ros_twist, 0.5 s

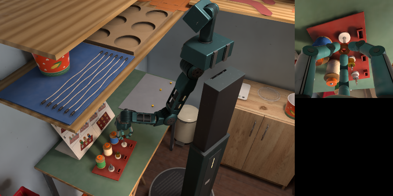R 280 323 976, 0 -1 -100, -96 27 0, 20, tips 0 -18 152, 17 10 152, -16 9 152. Base. Camera -610 916 2223, 56 -50 -66, -66 -75 1

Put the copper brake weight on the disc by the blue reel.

twist: {linear: {x: -0.002, y: 0.005, z: -0.004}, angular: {x: 0.01, y: 0.00, z: 0.00}}
gripper: {position: 0.005}
thumb: {thumb_x: 0.000, thumb_y: 0.000, thumb_z: 0.000}
index: {index_x: 0.000, index_y: 0.000, index_z: 0.000}
middle: {middle_x: 0.000, middle_y: 0.000, middle_z: 0.000}
cmd_vel: {linear: {x: 0.000, y: 0.000}, angular: {z: 0.000}}
